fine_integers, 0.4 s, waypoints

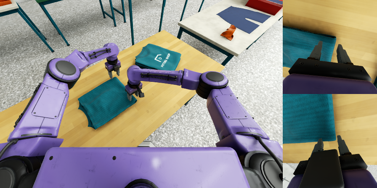R 457 55 867, -9 11 -99, 63 -77 -14, 49. L 638 202 867, -9 10 -99, 63 -77 -13, 49. Base. Head 0 60. Camera 117 0 1488, 50 0 -87, 0 -100 0
45652,5507,86650,-28364,-10152,683,4859,63796,20238,86713,-28385,-10141,693,4868,0,0,0,-5,10479

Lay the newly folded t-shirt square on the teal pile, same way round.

45716,5488,82183,-28362,-10120,663,4859,63888,20136,82168,-28385,-10153,687,4868,-1,0,-3,-2,10477
